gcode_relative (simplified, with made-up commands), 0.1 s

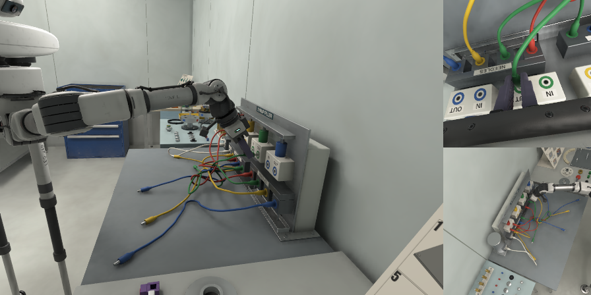R 928 81 973, 52 18 -84, -34 94 -1, 13. Base. Camera 926 -680 1240, -10 94 -32, 99 13 5

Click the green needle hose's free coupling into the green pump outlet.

G91 G1 X2.0 Y1.0 Z-0.7 A0.0 B0.0 C0.0 S0.0
